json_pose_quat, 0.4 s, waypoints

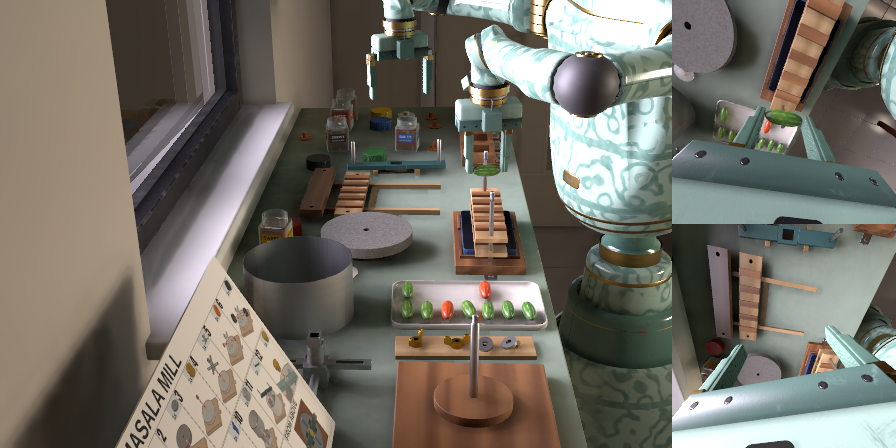R 397 -301 251, 0 1 -100, -100 1 0, 110. L 369 65 199, 0 -1 -100, -97 26 0, 52. Base. Camera 1072 1487 774, -26 -88 -40, -95 29 -4
{"right": {"position": [0.397, -0.301, 0.251], "rotation": [0.004, -0.704, 0.710, 0.002], "gripper": 0.110}, "left": {"position": [0.369, 0.065, 0.199], "rotation": [0.006, 0.608, -0.794, 0.003], "gripper": 0.052}, "base": [0.000, 0.000, 0.000]}

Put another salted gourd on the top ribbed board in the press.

{"right": {"position": [0.397, -0.300, 0.250]}, "left": {"position": [0.352, 0.055, 0.129], "rotation": [0.006, 0.555, -0.832, 0.003], "gripper": 0.050}}
